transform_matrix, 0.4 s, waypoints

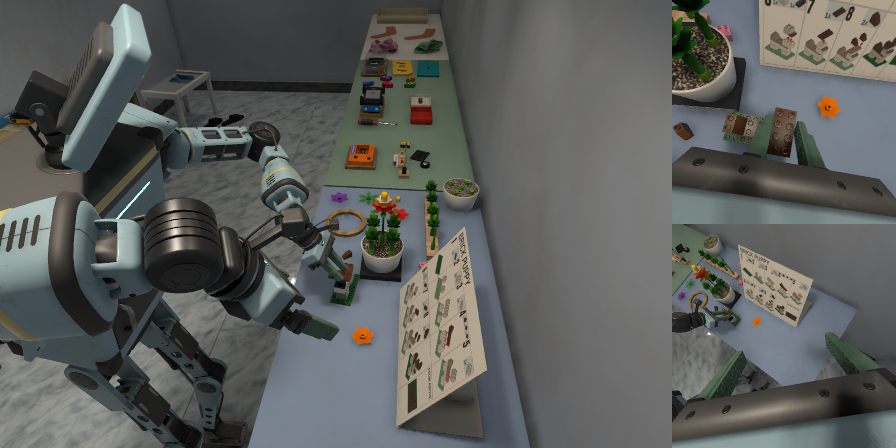R 530 -245 1318, 40 41 -82, 71 -70 0, 110. L 504 221 901, 61 -7 -79, -12 -99 -1, 31. Base. Camera 645 -604 1753, -14 76 -63, 99 15 -3
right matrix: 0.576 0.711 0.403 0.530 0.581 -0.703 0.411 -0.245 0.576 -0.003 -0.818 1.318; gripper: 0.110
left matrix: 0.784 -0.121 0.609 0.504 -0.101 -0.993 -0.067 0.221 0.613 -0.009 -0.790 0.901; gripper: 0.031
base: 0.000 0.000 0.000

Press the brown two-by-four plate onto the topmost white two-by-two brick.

right matrix: 0.576 0.711 0.403 0.529 0.581 -0.703 0.411 -0.245 0.576 -0.003 -0.818 1.318
left matrix: 0.784 -0.121 0.609 0.506 -0.101 -0.993 -0.067 0.229 0.613 -0.009 -0.790 0.899; gripper: 0.000
